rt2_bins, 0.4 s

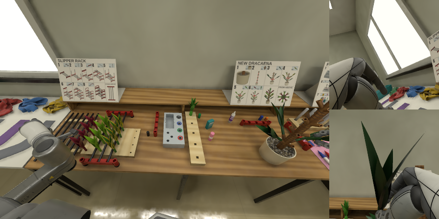R 473 -434 361, 38 68 -62, 88 -6 48, 0, tips 17 39 133, 18 61 135, 7 48 68, -11 46 61. L 353 637 261, 34 64 -68, -15 -68 -72, 14, tips 15 -29 134, 17 -72 135, 7 -47 80, -11 -44 71. Base. Camera 132 18 714, 71 16 -68, 22 -98 0

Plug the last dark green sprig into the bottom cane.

0 152 103 101 122 114 130 255 128 128 128 128 128 128 128 128 128 128 128 128 128 128 128 128 128 128 220 128 128 128 128 128 128 128 128 128 128 128 128 128 128 128
